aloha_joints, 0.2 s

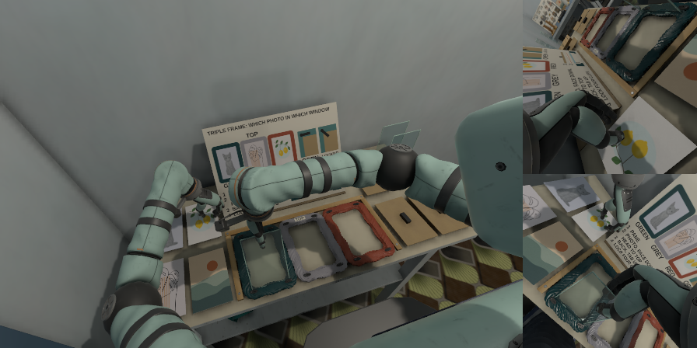R joints 89 2 -65 81 111 -127 136, 373 155 138, -43 -6 -90, 90 -2 -43, 17, tips 13 25 104, 18 54 105, 3 54 105. L joints 49 44 -25 76 108 -107 -34, 552 275 57, 10 24 -97, -3 97 24, 21, tips 12 -22 104, 18 -56 106, 4 -57 105. Torso joints 251. Base. Camera 82 198 659, 69 -14 -71, -27 -96 -7
[0.856, 0.775, -0.430, 1.331, 1.880, -1.860, -0.592, 0.26, 0.012, -0.022, 0.104, 0.018, -0.056, 0.106, 0.004, -0.057, 0.105, 1.561, 0.036, -1.135, 1.409, 1.934, -2.223, 2.371, 0.21, 0.013, 0.025, 0.104, 0.018, 0.054, 0.105, 0.003, 0.054, 0.105, 0.251, 0.000, 0.000, 0.000]

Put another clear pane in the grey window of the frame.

[0.856, 0.775, -0.430, 1.331, 1.880, -1.860, -0.592, 0.27, 0.012, -0.022, 0.105, 0.018, -0.056, 0.106, 0.004, -0.057, 0.105, 1.555, 0.036, -1.133, 1.405, 1.917, -2.218, 2.361, 0.24, 0.013, 0.023, 0.104, 0.018, 0.056, 0.105, 0.003, 0.056, 0.105, 0.251, 0.000, 0.000, 0.000]
